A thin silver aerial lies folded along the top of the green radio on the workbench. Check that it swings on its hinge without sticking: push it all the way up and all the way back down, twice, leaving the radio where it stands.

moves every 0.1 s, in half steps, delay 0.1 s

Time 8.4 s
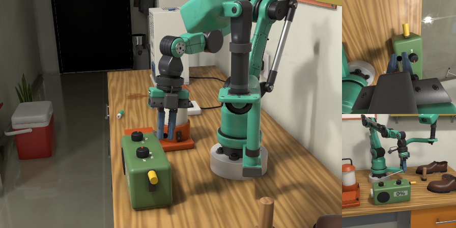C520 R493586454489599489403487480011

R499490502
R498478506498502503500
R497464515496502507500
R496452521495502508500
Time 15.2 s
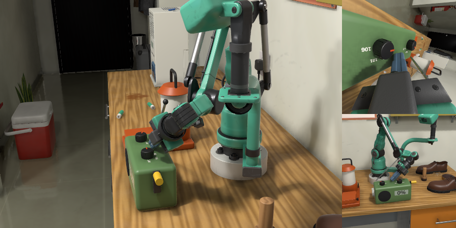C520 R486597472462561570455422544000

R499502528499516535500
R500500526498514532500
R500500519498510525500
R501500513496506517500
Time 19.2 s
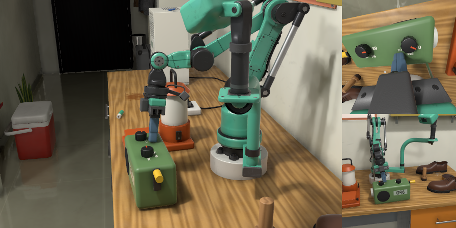C520 R485599481489598481479517596000

R494522494507500504500
R491522492513500506500
R490522493519500508500
R489518495519498508500
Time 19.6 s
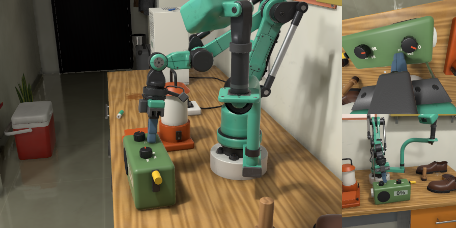C520 R484600481488599488479510597000

R493514496514498507500
R496506495511500505500
R496500495508500505500
R498500496
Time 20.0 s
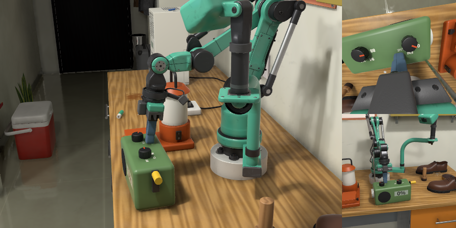C520 R483600480485599498479498598000

hold
hold
R501492498503494499500
R501484498503488499500
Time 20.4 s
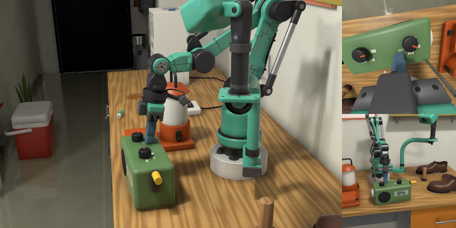C520 R483600480484599499479497598000

R501470498504478501500
R502460501507468500500
R502452501507464500500
R502450501507462500500
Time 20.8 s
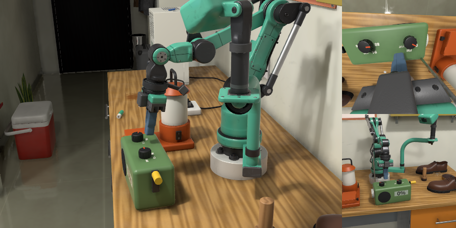C520 R483594480484599500464494593000

R502452501507462500500
R503452502508462498500
R503450502508462498500
R502452504507462500500
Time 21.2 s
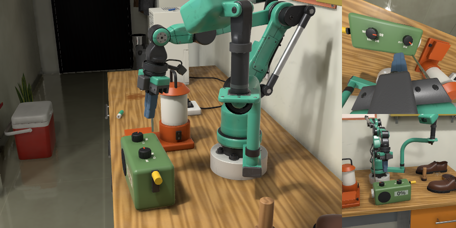C520 R484583480484599501440489580000

R503452507507462500500
R502452508507462500500
R502452508506462499500
R503452509506462499500
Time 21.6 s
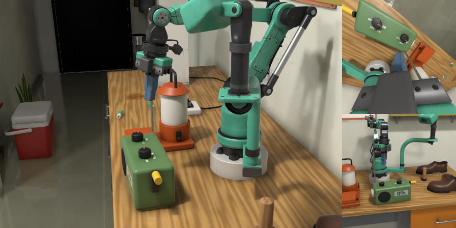C520 R484572482484599502419486557000

R502452511506462499500
R502454511507462500500
R501456513507462500500
R502458516506462499500
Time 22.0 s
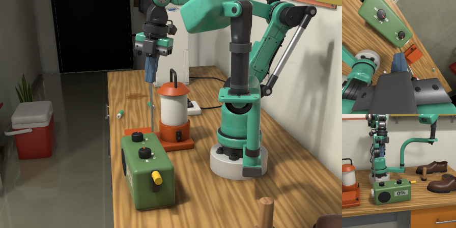C520 R485562484484599502407484532000

R500462519506462499500
R498468521506462499500
R497474522504462501500
R498480525504462501500
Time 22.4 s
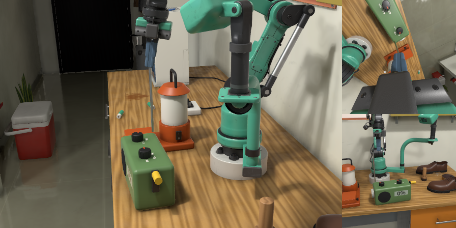C520 R485555488484599502401484505000

R496486528506462499500
R495492530506464499500
R495498526504474501500
R495502518503482502500
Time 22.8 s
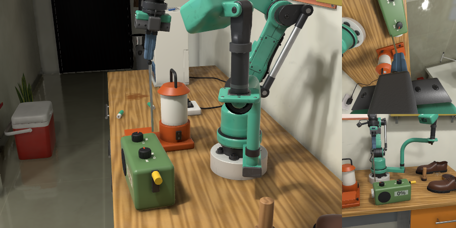C520 R484552493484599501403485482000

R499506509502490501500
R501510503
R500512500
R497512501
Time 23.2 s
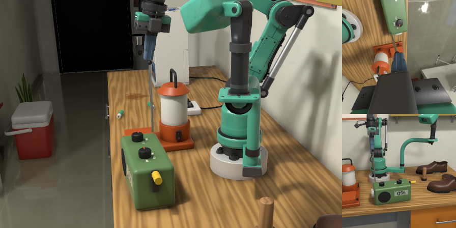C520 R484553495483599501405484473000

R497516501
R498520499
R499520494
R500520488
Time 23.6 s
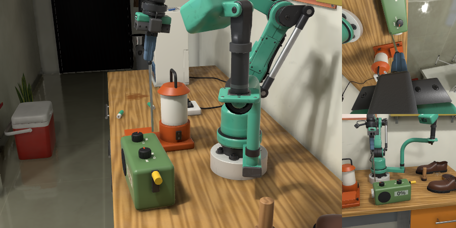C520 R484553495483599501405484473000

R503522478497500501500
R505522470494500501500
R508522462493500503500
R510524456493500503500
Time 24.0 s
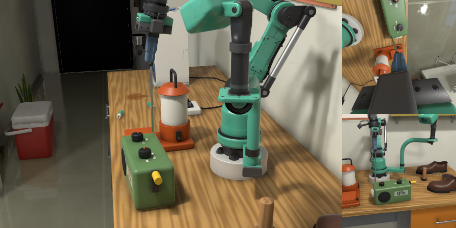C520 R485553491483598499405483473000

R513526444492500502500
R518530433492500502500
R520540422490500501500
R522552419489500498500
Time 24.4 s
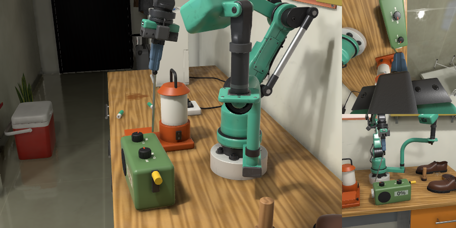C520 R488556479480598494406480474000

R522564419488502497500
R522574423488502497500
R521586432488500500500
R518590443490500501500
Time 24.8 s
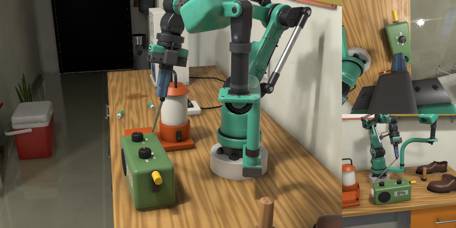C520 R492568462482597486405479476000

R515594452489502502500
R511592462491502503500
R508586474
R505574484
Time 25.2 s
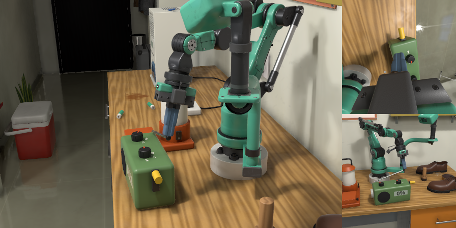C520 R495586453479596479406475478000

R504558491
R503542495
R502528497
R502518497
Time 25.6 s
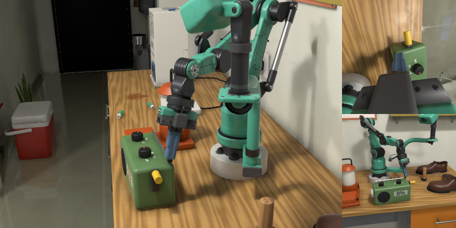C520 R495596451479596479406475478000

R502518497
hold
hold
R503504499502500494500
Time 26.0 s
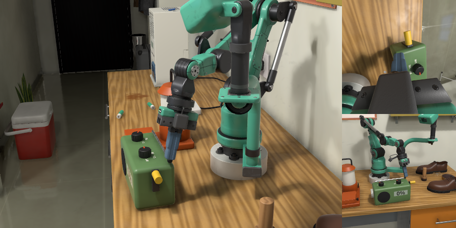C520 R495596451479596480406474478000

R503494502505500489500
R503492502505500492500
hold
R500496500
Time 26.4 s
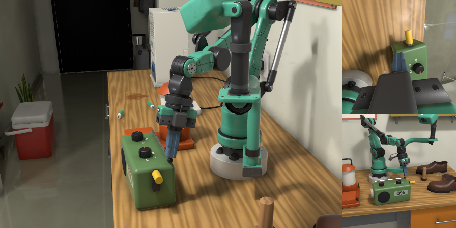C520 R496595452483597483405479477000

hold
hold
R500500500501500498526
R500500500502500497500
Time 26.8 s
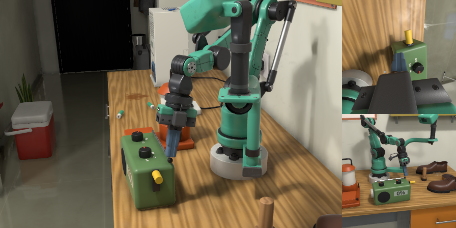C520 R496595452483597483405480478000

R502502501504498493500
R503502502507498493500
R501506503508498491500
R499510502509500489500
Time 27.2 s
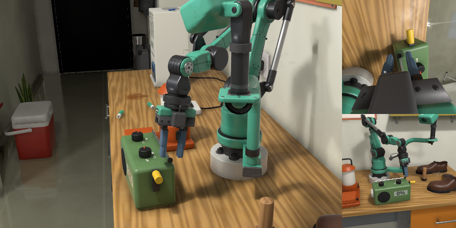C520 R496595452487598485404484476026

R499514502509500489500
R499514502508500491500
R499512502507498493500
R498510499
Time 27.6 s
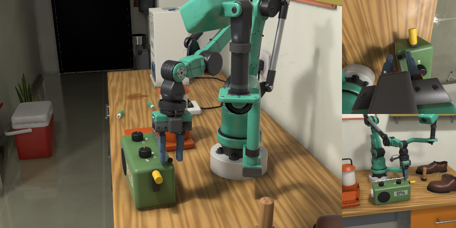C520 R496598452495600492403493475026

R498506499501500498500
hold
hold
R500500500500500500493
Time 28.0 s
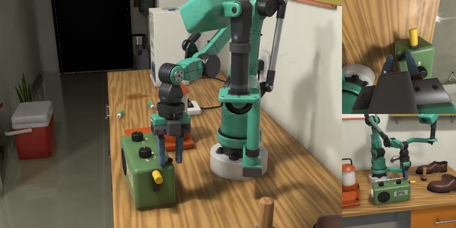C520 R496599452496600493403495475026

hold
hold
hold
R500500500500500500493
